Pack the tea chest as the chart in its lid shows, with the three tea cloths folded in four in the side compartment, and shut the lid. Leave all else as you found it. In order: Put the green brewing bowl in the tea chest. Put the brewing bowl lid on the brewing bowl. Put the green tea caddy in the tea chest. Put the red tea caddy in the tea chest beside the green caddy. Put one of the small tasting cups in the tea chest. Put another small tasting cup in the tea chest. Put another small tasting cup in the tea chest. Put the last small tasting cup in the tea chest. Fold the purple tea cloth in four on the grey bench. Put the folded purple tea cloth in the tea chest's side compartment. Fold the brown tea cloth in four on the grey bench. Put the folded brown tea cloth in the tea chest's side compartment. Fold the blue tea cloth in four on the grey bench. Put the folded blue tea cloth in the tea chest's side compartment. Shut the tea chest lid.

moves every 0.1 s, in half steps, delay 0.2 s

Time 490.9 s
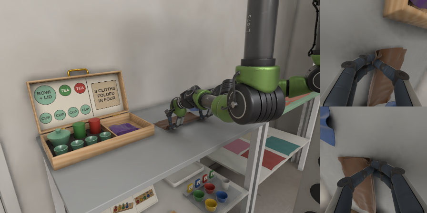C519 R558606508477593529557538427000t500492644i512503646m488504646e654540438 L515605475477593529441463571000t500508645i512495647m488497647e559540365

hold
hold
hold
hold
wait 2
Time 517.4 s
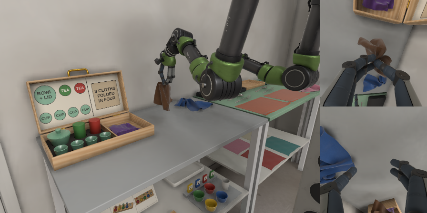C519 R573582529483598488535495407078t500452646i512547646m488547646e639541450 L506555499489598514433483572000t500508645i512497646m488496646e548537403

R417476489484488528500
R417476489484490528500
R417476489484490528500
R417476489483490527500
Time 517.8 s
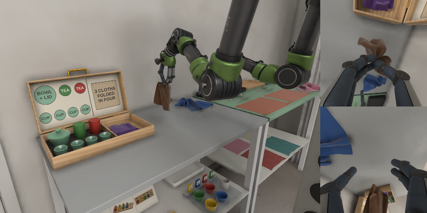C519 R559578527470593478542493410079t500452646i512548646m488547646e635540455 L506555499489598514433483572000t500508645i512497646m488496646e548537403

R418476490483490527500
R418476490483490527500
R417476489484490528500
R421476490485490526500
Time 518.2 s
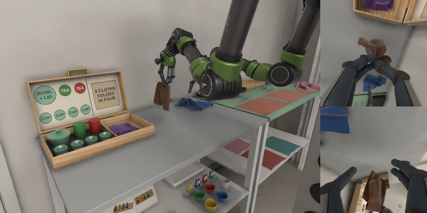C519 R546574526458585468548491413079t500452646i512548646m488547646e630539461 L506555499489598514433483572000t500508645i512497646m488496646e548537403

R443484492490492520500
hold
hold
R498496496
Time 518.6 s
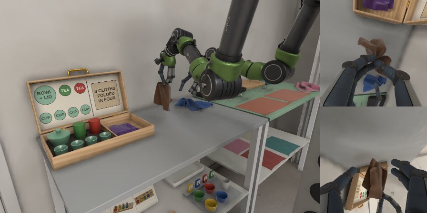C519 R535572525451578461553491416079t500452646i512548646m488547646e627538464 L506555499489598514433483572000t500508645i512497646m488496646e548537403

hold
hold
hold
R518502505499502497500 L505502518499506502500
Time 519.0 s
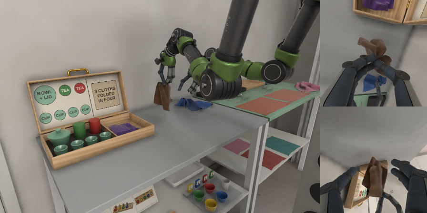C519 R535571524450577460554491416079t500452646i512548646m488547646e626537465 L506555499489598514433483572000t500508645i512497646m488496646e548537403

R537506509502504494500 L511504538499514502500
R551510514503506492500 L515506555498518503500
R558510513504506491500 L516508560498520503500
R560512514502506489500 L518508561498520503500
R560510514502506489500 L518508561498522503500
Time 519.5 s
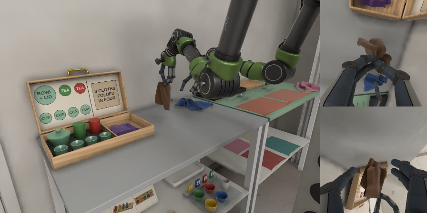C519 R539572526451578461552491415079t500452646i512548646m488547646e628538464 L508556504489599513437483576000t500508645i512497646m488496646e547536406

R558510513503506488500 L518508561499522502500
R559512512503506488500 L516510560499522502500
R557518511502506489500 L516516553501522503500
R557522508502506489500 L516526546500520504500
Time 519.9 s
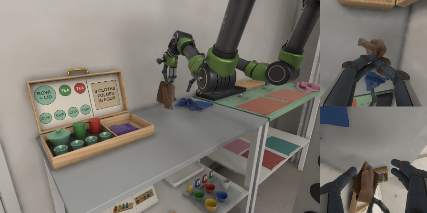C519 R548574529454581464548489413079t500452646i512548646m488547646e631539462 L510557514489599513447483583000t500508645i512497646m488496646e546533413

R550524504 L516540527501516506500
R543526499 L514550511506510506500
R534528496 L512556496508506505500
R526526493 L509558487508504505500
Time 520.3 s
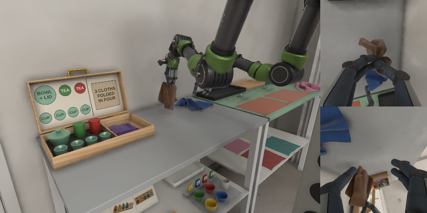C519 R557578530458584466545487412079t500452646i512548646m488547646e633539460 L513561522489598513457483589000t500508645i512497646m488496646e546531418

R516520494 L505542484
hold
hold
R501500498
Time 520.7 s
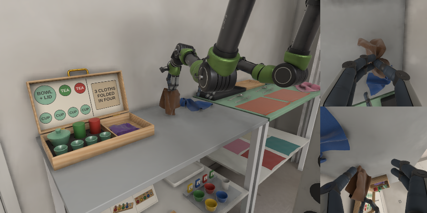C519 R562582530458584467545487411079t500452646i512548646m488547646e635540457 L514570522486598517460479589000t500508645i512497646m488496646e548533413

hold
hold
hold
hold
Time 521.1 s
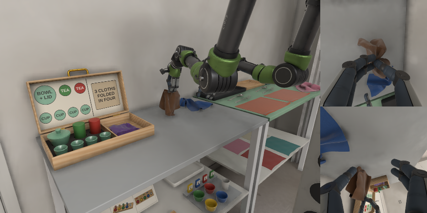C519 R562583530458585467545487411079t500452646i512548646m488547646e636540457 L514571521486597518460478589000t500508645i512497646m488496646e548534412

hold
hold
hold
hold
